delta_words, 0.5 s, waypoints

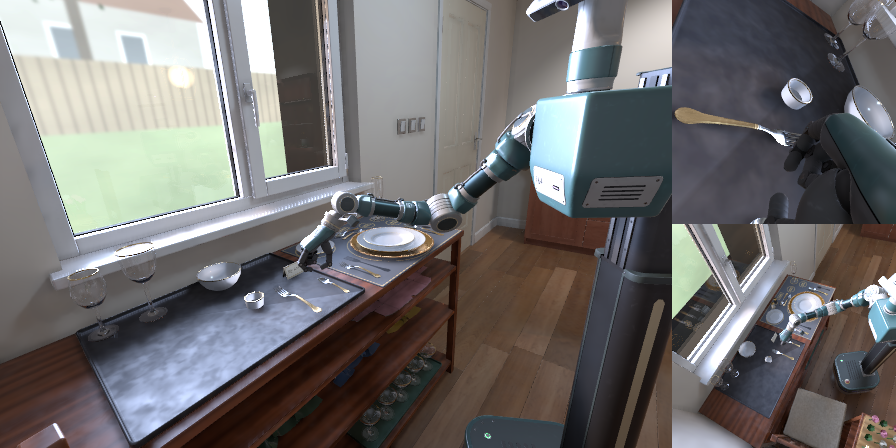R -88 423 858, -4 100 -1, -93 -4 -38, 12, tips 18 28 107, 18 66 108, 6 44 74, -10 40 66, -21 39 59. Base. Camera 1245, -2 31 95, 100 7 0

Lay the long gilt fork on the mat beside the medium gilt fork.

R left 59 up 2 near 61 tipnear 1 ccw 21 tipleft 2t500500501i500500500m500500500r500500499l500500499 B500500500
